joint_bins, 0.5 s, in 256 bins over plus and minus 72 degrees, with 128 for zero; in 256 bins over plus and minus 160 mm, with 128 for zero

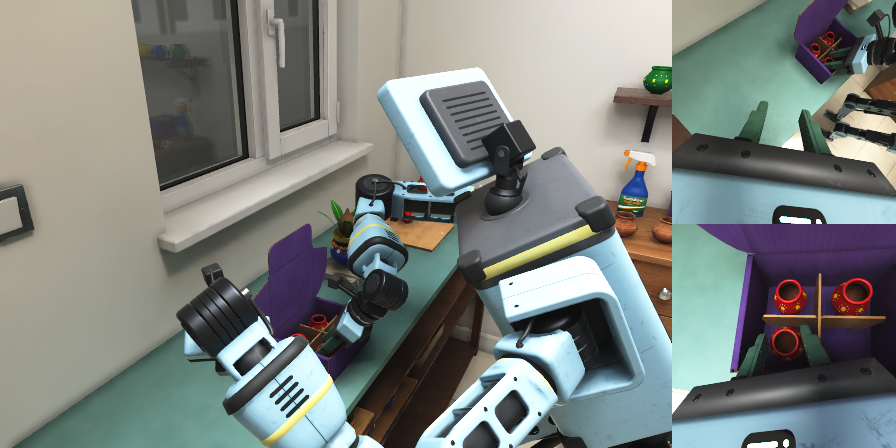R joints 126 4 -106 112 -128 90 117, 481 34 60, 62 -4 -78, -6 -100 0, 46. L joints 95 53 -23 89 -80 104 -40, 550 340 262, 19 -62 -76, -96 -29 0, 44. Torso joints 323. Base. Camera 282 919 752, 18 -90 -40, -98 -19 0

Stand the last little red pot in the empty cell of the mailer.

135 134 137 134 137 133 124 106 128 128 128 128 128 128 128 103 128 128 128 128
